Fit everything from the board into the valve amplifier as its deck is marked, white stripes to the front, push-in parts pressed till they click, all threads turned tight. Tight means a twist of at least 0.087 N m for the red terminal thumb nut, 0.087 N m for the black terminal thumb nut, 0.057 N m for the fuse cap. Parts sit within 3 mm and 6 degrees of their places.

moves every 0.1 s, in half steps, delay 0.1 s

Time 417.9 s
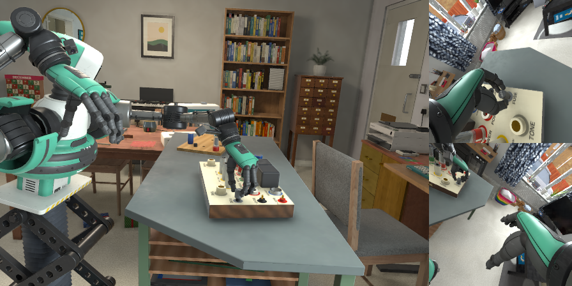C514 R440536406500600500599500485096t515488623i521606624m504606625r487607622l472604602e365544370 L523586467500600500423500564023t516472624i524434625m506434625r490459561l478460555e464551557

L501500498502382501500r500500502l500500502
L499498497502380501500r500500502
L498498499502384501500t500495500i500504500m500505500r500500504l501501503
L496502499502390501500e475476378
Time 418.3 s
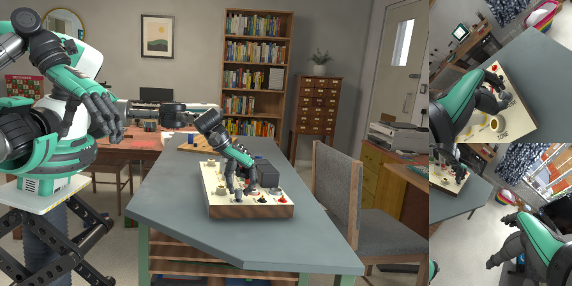C514 R440536406500600500599500485096t515488623i521606624m504606625r487607622l472604602e365544370 L523586467500600499401500485024t515473624i523434625m506434625r490459563l478460557e463547544

L496502499502402501500t500501500i500504500m500505500
L497496501502440501500t500502500i500504500m500504500
L497500501t501498500i500499500m500501500
Lt501489498i500502499m500504498r500500499l500500499
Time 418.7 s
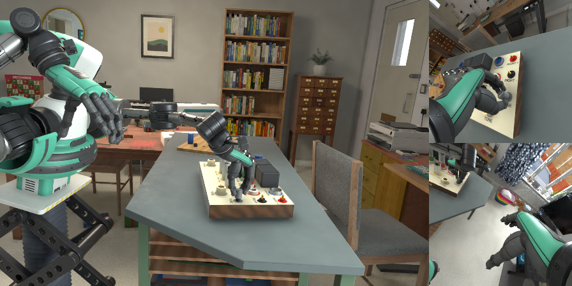C514 R440536405500600500599500485096t515488623i521606624m504606625r487607622l472604602e365544370 L523586467501600500425500434019t515472624i524439625m506439626r490459566l479461559e458544523

Lt502482495i499505498m500506497r500500497l500500497
L498500499500508500500t501488497i499504499m500505498l501500497
L500500500500538500500r500500497e520494549
L501500503500568500500t501489497i499505499m499506498r500500497l501499497
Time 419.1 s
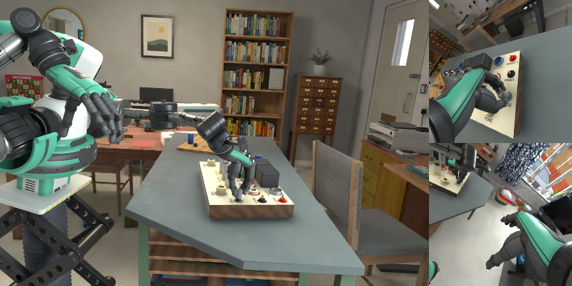C514 R440536405500600500599500485096t515488623i521606624m504606625r487607622l472604602e365544370 L522586467500600500421500439015t515468624i523439625m507439625r490459563l479461557e458544523

L501500503500580500500m499506497
L501500503498582499500t501487496i499505498m500506497r500500497l500500498
L501498503498584499500t500485495i499506498m500506497r500500497l500500498e514506585
L501498503497584501500t500484495l500500498
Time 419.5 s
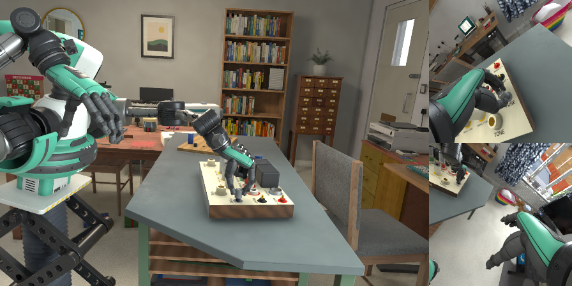C514 R440536405500600500599500485096t515488623i521606624m504606625r487607622l472604602e365544370 L522586467501600500400501492014t516469624i523439625m506440625r490459560l479460554e463544541

L502498501499584502500r500499497l500499498
L502498501498584499500t500485495i499507498m500507497e500516549
L502498501498584499500l500499499
L504496501498584499500r499499499l500499499
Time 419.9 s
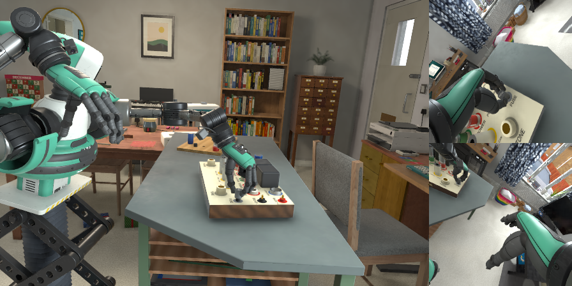C514 R440536406500600500599500485096t515488623i521606624m504606625r487607622l472604602e365544370 L522586467500600501414500552014t515468624i523439625m506440625r490459557l479459552e464547554

L504496501497586501500
L502496501497584501500
L502496501498584499500
L502496501496578499500t500490497i499505498m500505498r500499500
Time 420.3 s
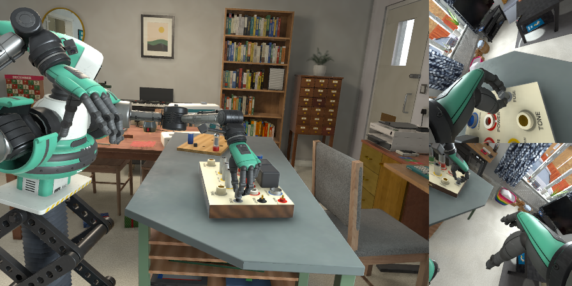C514 R440536405500600500599500485096t515488623i521606624m504606625r487607622l472604602e365544370 L523587467500600501460499592014t515468624i523439625m506439625r490458556l478459551e464552555

L503496499496556500500t500497499i500502499m500501499r500499500
L503496499497534501500t500501500i500499500m500499500r500501500
L502496501500518500500t499501500m500499500r500501500
Lt499501500i500498500m500498500
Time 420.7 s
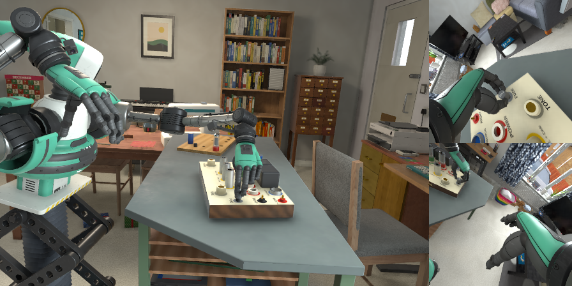C514 R440536405500600500599500485096t515488623i521606624m504606625r487607622l472604602e365544370 L523586467500600500496500600017t516470624i524437625m507438625r490458556l478459551e463553546

L500498500500492500500t499502500i500498500m500497500
L500500500500476500500t499502500i500497500e504498529
L499500502502444501500i500499500
L497500501502416501500t500501500i500499500m500498500r500501502l500501501
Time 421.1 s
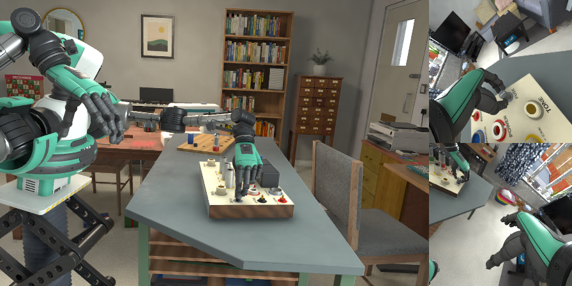C514 R440536405500600500599500485096t515488623i521606624m504606625r487607622l472604602e365544370 L523586467500600500484500599022t515472624i524435625m507436625r490458556l478459551e463552547

L497500501500404500500r500501506l501502505
L498500499500402500500i500499500l500501504
L498500499499398502500l500501503
L497500497499390502500r500500502l500500502
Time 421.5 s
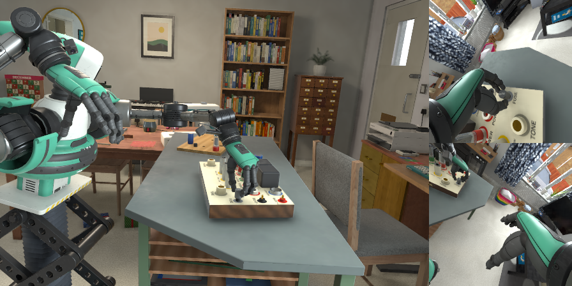C514 R440536406500600500599500485096t515488623i521606624m504606625r487607622l472604602e365544370 L523586467500600500425500566024t515473624i524434625m507434625r490460562l478460555e464549557

L499500497502382501500r500500502
L499498497502380501500r500500502l501500502
L498498499502382501500t500496500i500504500m500504500r500500503l501500503
L498500499502388501500t500495500
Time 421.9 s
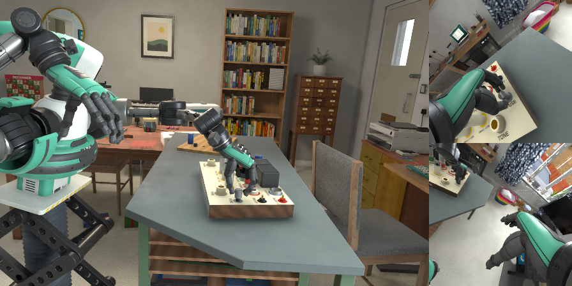C514 R440536406500600500599500485096t515488623i521606624m504606625r487607622l472604602e365544370 L523586467500600499401500487024t515473624i524434625m507434625r490460564l478461557e463545545

L498500499504400501500t500498500i500504500m500504500l500500502
L496500500504438501500t500501500i500504500m500504500
L496502500502476501500t501497499i500499500m499500500
Lt501492498i500502499m499502499r500500499l501500499
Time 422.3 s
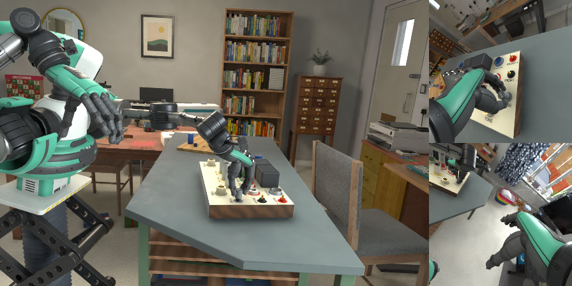C514 R440536405500600500599500485096t515488623i521606624m504606625r487607622l472604602e365544370 L523586467501600500424500435018t515472625i524439625m507438625r490460566l478461560e458545523

Lt501489497i499503499m500503498r500500497l501500497
L499500502500506500500t500492498i499502499
L502498501500534500500t500492498i499503499r500500497l501500497e517492545
L502498501500566500500t500490498i499504499m500504499r500500497
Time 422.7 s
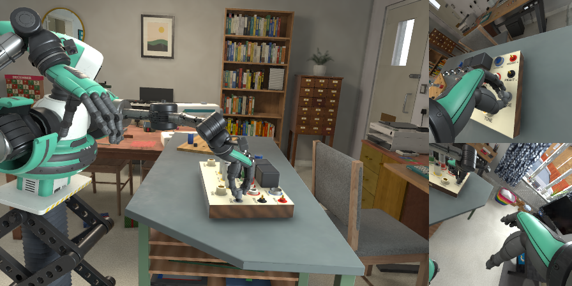C514 R440536405500600500599500485096t515488623i521606624m504606625r487607622l472604602e365544370 L522586467501600500422500438015t515469624i523438625m507439625r490460563l479461557e458545523

L501498503499580502500t501488497i500505499m499505498l500500498
L501498503497584501500t502486496m499506498r500500497l500500498
L501498503498584499500t501485495i499506498l500500498e513506587
L501498503498584499500t501484495i499506498r500499497l500499498
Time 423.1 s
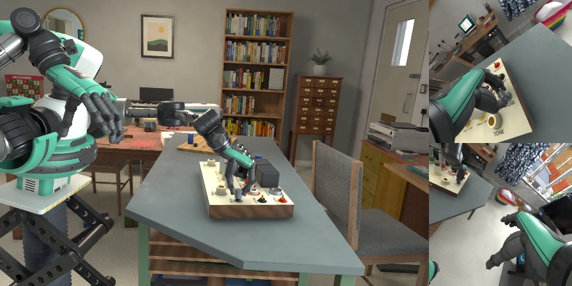C514 R440536406500600500599500485096t515488623i521606624m504606625r487607622l472604602e365544370 L522586467500600500400500491014t515469624i524439625m506439624r490460560l479461554e463545541

L501498503498584499500l500499498
L502498501498586499500m500506497r500499498l500499498
L502498501498586499500t500485495r500499498e500516539
L504496501497584501500
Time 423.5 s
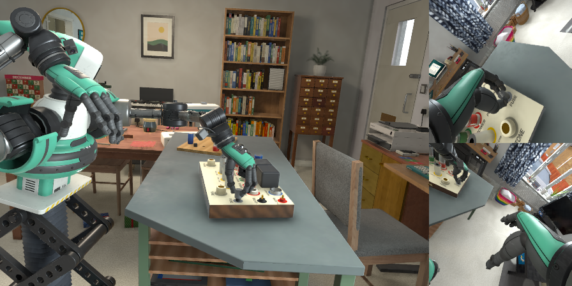C514 R440536406500600500599500485096t515488623i521606624m504606625r487607622l472604602e365544370 L522587467500600501414500551014t517468624i524439625m506440624r490459557l478459552e464548554

L502496501497584501500
L503496499498582499500t496486495i499508497m500504498r499499499l500499499
L498500499500482500500t492486495i498509497
hold
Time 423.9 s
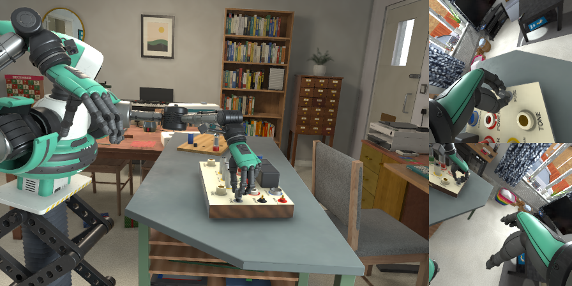C514 R440536406500600500599500485096t515488623i521606624m504606625r487607622l472604602e365544370 L523587468500600501451499587013t521468624i524437625m505442623r490458556l478459551e464552555

L498498499
hold
hold
Lt495490497i500506498m501503499
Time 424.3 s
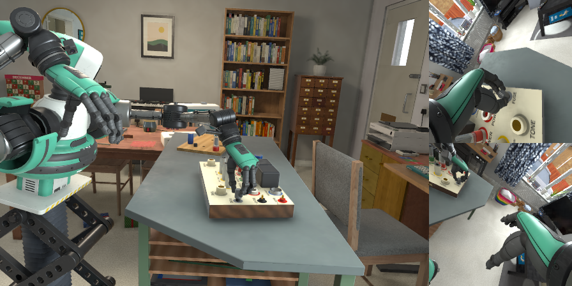C514 R440536406500600500599500485096t515488623i521606624m504606625r487607622l472604602e365544370 L522587467500600501432499574014t518468624i523438625m505440624r490458556l478458551e464550557

L500496500t498497500i500502500m500501500
Lt500501500i500499500m500499500
L500494500i499498500m500498500
L500480500t500501500i500498500m500497500
L499464502t499501500i500498500
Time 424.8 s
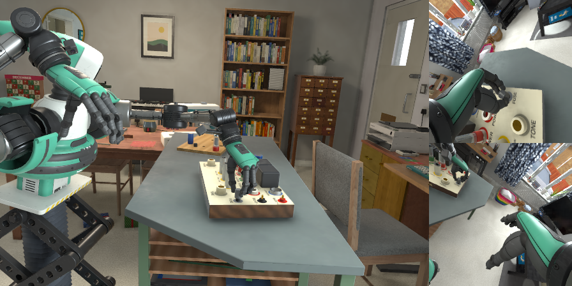C514 R440536405500600500599500485096t515488623i521606624m504606625r487607622l472604602e365544370 L523586467500600501433499574017t519470624i523436625m505439624r490458556l478458551e464550557

L500442506
L499428514500498500500t499502500m500498500r500502502l500501501
L497422535500496500500t498502500m500497501r500502506l501502505
L496426559500492500500t498502500m501497501l500501504e495464541
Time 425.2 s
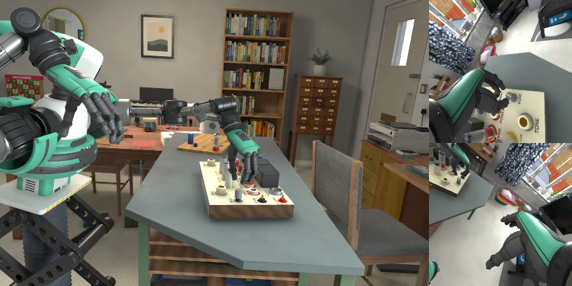C514 R440536405500600500599500485096t515488623i521606624m504606625r487607622l472604602e365544370 L523575469500600501432499574020t518471624i523434625m505436624r490458556l478458551e463545557

L496440582500490500500i500499500l500500504e488472564
L492458598500488500500t499501500r500500502l501501504e485486576
L492474607500486500500t499501500r500500502e477496586
L493490611501484503500r500500502l501501503
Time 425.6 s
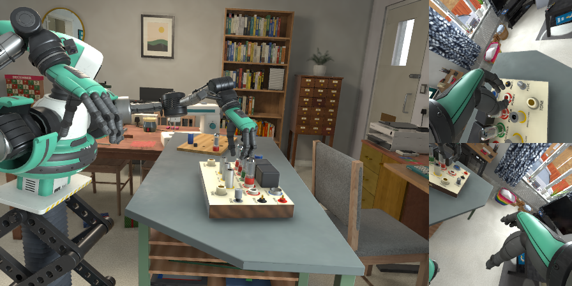C514 R440536405500600500599500485096t515488623i521606624m504606625r487607622l472604602e365544370 L521562485500600500427500569024t516473624i523433625m506434625r490460562l478460556e461540569

L493496611501484503500r500500502
L491506610502486501500r500500502
L491508610500486500500r500500502
L491510610500486500500
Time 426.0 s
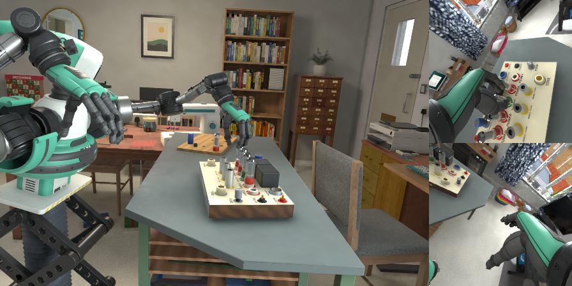C514 R440536405500600500599500485096t515488623i521606624m504606625r487607622l472604602e365544370 L520561508500600500420500560025t515473624i523433625m506434625r490460565l479461559e454542588

L493508611502486501500e450504568
L493508611501484503500
L493508611499484502500
L493508611500486500500
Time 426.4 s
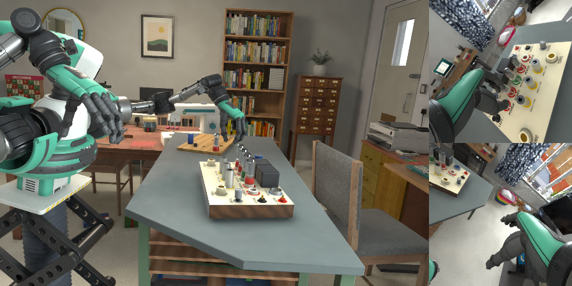C514 R440536406500600500599500485096t515488623i521606624m504606625r487607622l472604602e365544370 L518563532500600500414500550025t515473624i523433625m506434625r490460566l479461559e443544603

L491508610502486501500
L491506610502486501500
L494508609500486500500
L494508609500484500500
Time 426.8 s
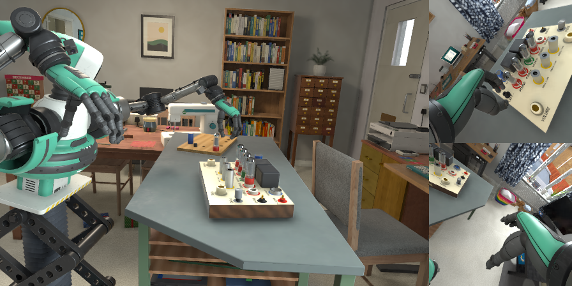C514 R440536406500600500599500485096t515488623i521606624m504606625r487607622l472604602e365544370 L516565556500600500409500541025t515473624i523433625m506434625r490460566l479461559e431546613

L493508611500484500500
L493508611502486501500
L491508610502486501500
L491508610500484500500
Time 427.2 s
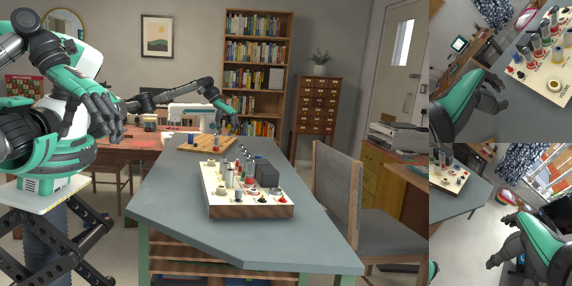C514 R440536406500600500599500485096t515488623i521606624m504606625r487607622l472604602e365544370 L514567580500600500405500530025t515473624i523433625m506434625r490460566l479461559e419547620

L493508611500484500500
L494508609500486500500
L494508609500486500500
L493508611500484500500
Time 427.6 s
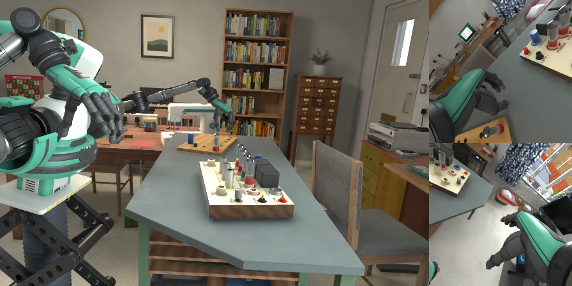C514 R440536406500600500599500485096t515488623i521606624m504606625r487607622l472604602e365544370 L512569604500600500402500519025t515473624i523433625m506434625r490460566l479461559e411547623

L493508611503484499500
L491508610503484499500
L492510608500486500500
L494514609500486500500
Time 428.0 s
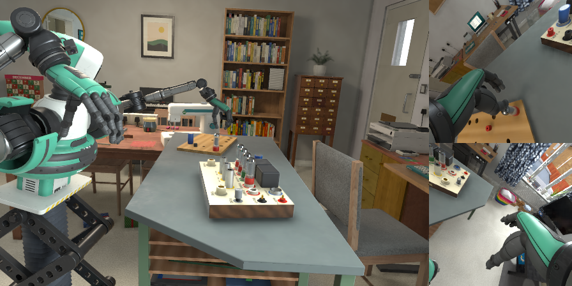C514 R440536406500600500599500485096t515488623i521606624m504606625r487607622l472604602e365544370 L511571628500600500400500508025t515473624i523433625m506434625r490460566l479461559e407547624

L494520609500486500500
L492528607500484500500
L494542598503486499500
L493554588503488499500
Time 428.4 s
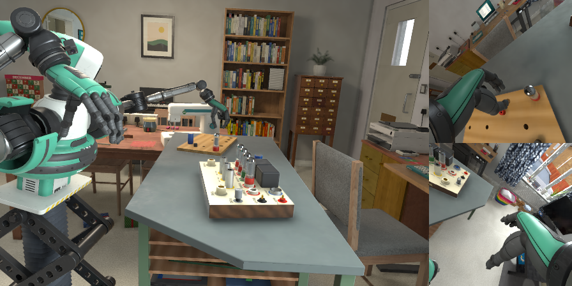C514 R440536406500600500599500485096t515488623i521606624m504606625r487607622l472604602e365544370 L509575651500600499400500497025t515473624i523433625m506434625r490460566l479461559e410547623

L497560563502490501500
L499562540
L499552519501498498500
L499538508501498498500
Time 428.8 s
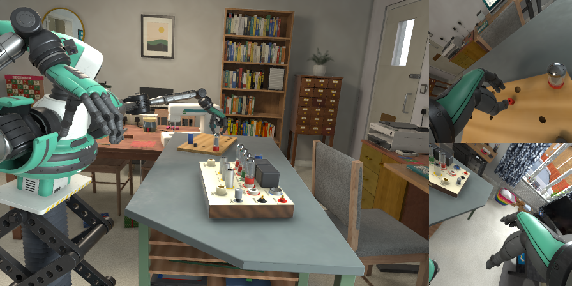C514 R440536406500600500599500485096t515488623i521606624m504606625r487607622l472604602e365544370 L508588665499600500400499491025t515473624i523433625m506434625r490460566l479461559e414549622

L500518500
hold
hold
hold
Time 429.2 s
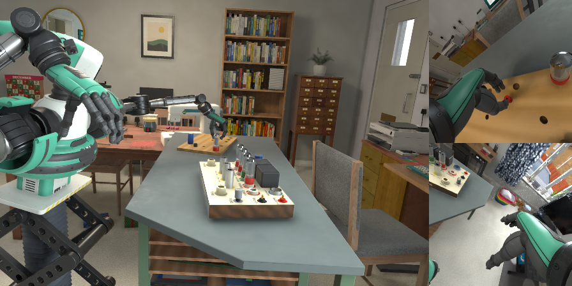C514 R440536406500600500599500485096t515488623i521606624m504606625r487607622l472604602e365544370 L508593666500600500401500490025t515473624i523433625m506434625r490460566l479461559e413550622

L493502502
L487506501
L489508500
L496508499
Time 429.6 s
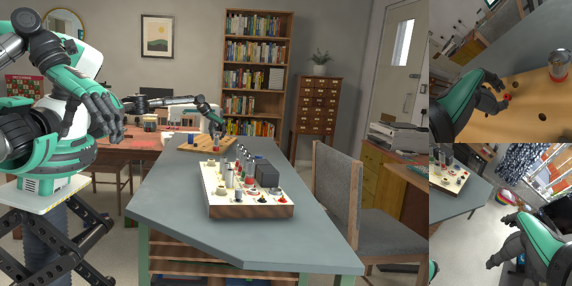C514 R440536406500600500599500485096t515488623i521606624m504606625r487607622l472604602e365544370 L506594667500600500401500490025t515473624i523433625m506434625r490460566l479461559e412549622

L500514500500498500500
L500522500t500497500i500502500m500503500
L500520500t500495500i500508500m500505500
L500512500i500510500m500505500
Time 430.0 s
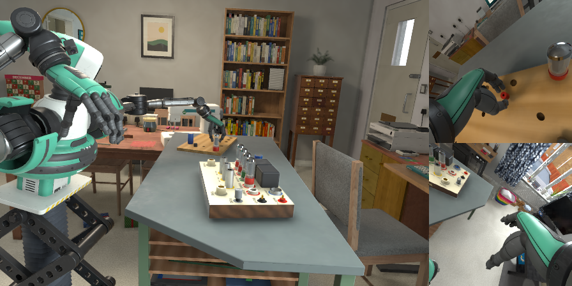C514 R440536406500600500599500485096t515488623i521606624m504606625r487607622l472604602e365544370 L506597667500600500401500489022t515472624i523434625m506435625r490460566l479461559e411549623

L501506498t499496500i500505500m500505500
L501504498t499498500m500505500
L500504500t501495498i500502499m500502499r500500499
Lt502490497i499505498m500502498r500500497l500500498
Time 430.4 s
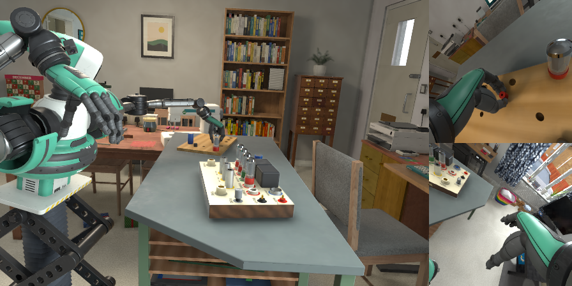C514 R440536405500600500599500485096t515488623i521606624m504606625r487607622l472604602e365544370 L506598666500600500401500489013t515469625i523440626m506440626r490460566l479461559e411550623

Lt502486496i499506498m499504497l501500497
Lt502485496i499507498m499505498r500500497
L500498500t502483494i499508497m500507497r500500497l501499497
L500486500i498509497
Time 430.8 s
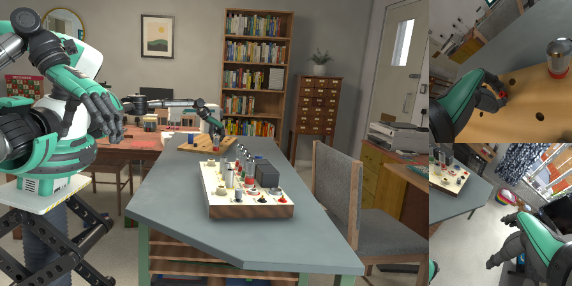C514 R440536405500600500599500485096t515488623i521606624m504606625r487607622l472604602e365544370 L506599666500600500401500489010t515466624i524441625m506440624r490460563l479461557e411550623

L501468496t502486495i498510497r500500497l500500498
L503448488t502489497i498508498m499506498r500499497l500500498
L508434475500498500500l500500498
L515430452500496500500r500499497l500499498
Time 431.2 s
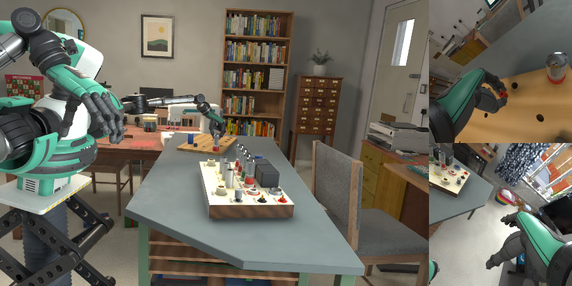C514 R440536406500600500599500485096t515488623i521606624m504606625r487607622l472604602e365544370 L507591665500600500401500489010t515466624i524441626m506441625r490460559l479460554e410549623

L521434431500494500500m500505498r500499498l500499498
L527446416500492500500t503486496i499508497
L528460408499490502500t503484495i499509496m500506497r500499499l500499499
L531470400499490502500t503483494i498510496m500507497r500499499
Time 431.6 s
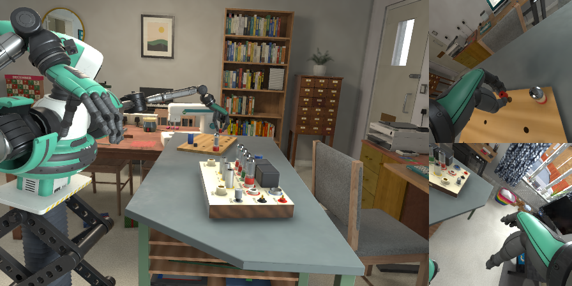C514 R440536406500600500599500485096t515488623i521606624m504606625r487607622l472604602e365544370 L511578649500600500401500484010t515466624i524442626m506441625r490458557l478459551e409547623

L531480398500490500500t503482494i498511496m500508497r500499499
L533486399500490500500
L531490398500490500500
L532490397498490499500
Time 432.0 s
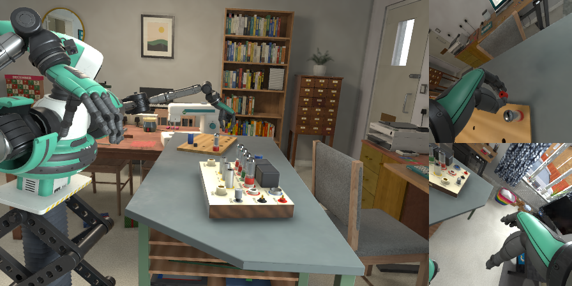C514 R440536406500600500599500485096t515488623i521606624m504606625r487607622l472604602e365544370 L518574628500600501403500476009t515466624i525442625m506441625r490458556l478458551e413548622

L532492397497490501500
L533492399499490502500e552504477
L533492399500490500500
L531490398500490500500
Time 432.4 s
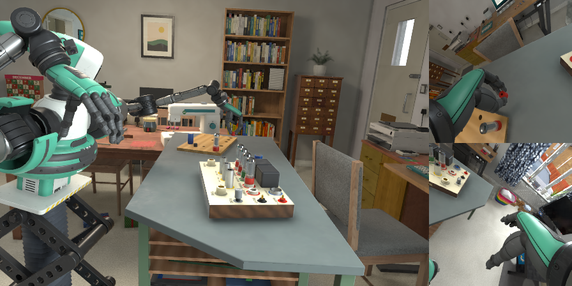C514 R440536406500600500599500485096t515488623i521606624m504606625r487607622l472604602e365544370 L526572606500600500405500469009t515466624i525442625m506441625r490458556l478458551e422550618

L531492398500490500500t504485495i497509497m500506497r499499500
L532490397500490500500t504483494i497510496m500507496
L532492397500490500500t504482494i497511496
L531492398500490500500t502488496i498508497m500505498
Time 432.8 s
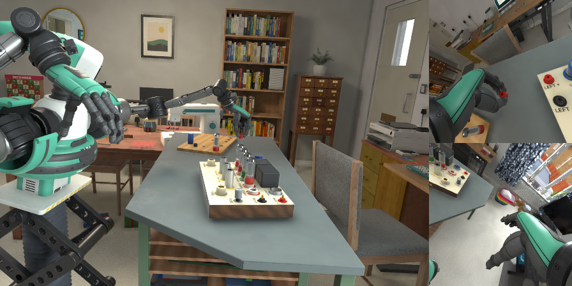C514 R440536406500600500599500485096t515488623i521606624m504606625r487607622l472604602e365544370 L533570584500600500408500462010t516466624i524442625m506441625r490457556l478458551e435551610

L531492398500490500500
L531490398500490500500e559488431
L531492398502490501500e555484425
L531490398502490501500e552484417
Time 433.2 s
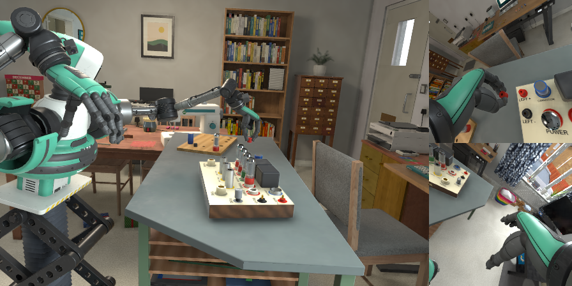C514 R440536406500600500599500485096t515488623i521606624m504606625r487607622l472604602e365544370 L540568562500600500411500455010t516467624i524442625m507441625r489457556l478458551e449550597

L532492397500490500500e548486411
L534492397498490499500e541482407
L533494399501490498500
L531496400501492498500t502486496i498509497
